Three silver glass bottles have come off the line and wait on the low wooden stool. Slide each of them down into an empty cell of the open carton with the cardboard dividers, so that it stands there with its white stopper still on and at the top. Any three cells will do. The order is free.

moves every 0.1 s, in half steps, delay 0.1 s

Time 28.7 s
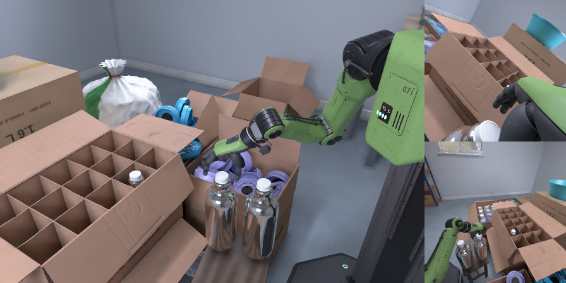C532 R509655448487599502402486514081t515499624i524596626m506595625r490540566e598634484

R500538500500492500500t500505500m500495500
R500520500t500505500i500496500m500495500
Rt500504500i500496500m500495500
Rt500504500m500495500
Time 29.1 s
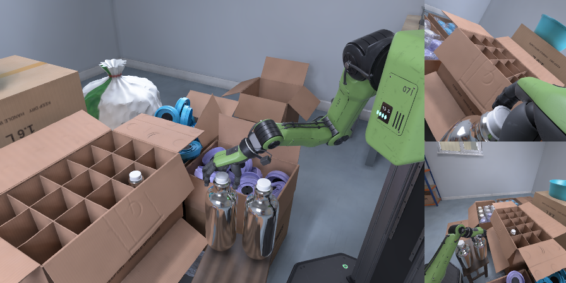C532 R509664448486599501401486508071t515505624i524592626m506589625r490540566e602634484

Rt500504500i500496500m500495500
Rt500504500i500496500m500495500
Rt500504500i500496500m500495500
Rt500504500i500496500m500495500
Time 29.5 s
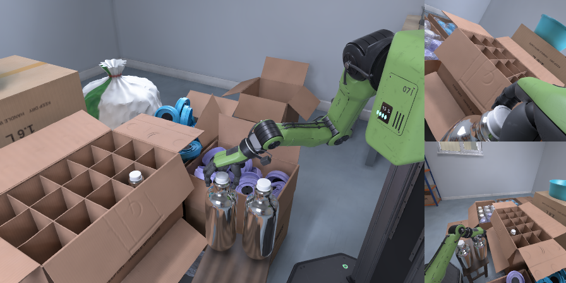C532 R509664448486599501401486509062t515509624i524588626m506584625r490540566e602634484

Rt500504500i500496500m500495500
R500500500t500504500i500496500m500495500
Rt500499500i500495500m500499500
Ri500495500
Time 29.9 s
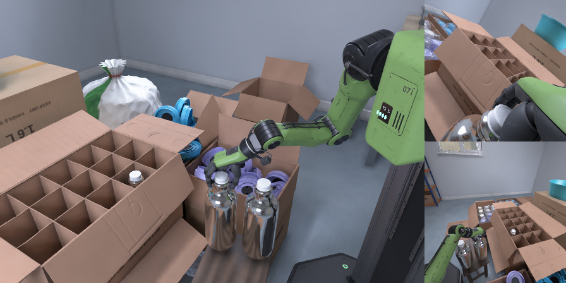C532 R509664448486599501401486509053t515512625i524582626m506578626r490540566e602634484

Ri500495500
Ri500495500
Rt500507499i500497499m500496499
Rt501520498i499492499m500491498r500501498
Rt502531494i499487497m500486496r500500497
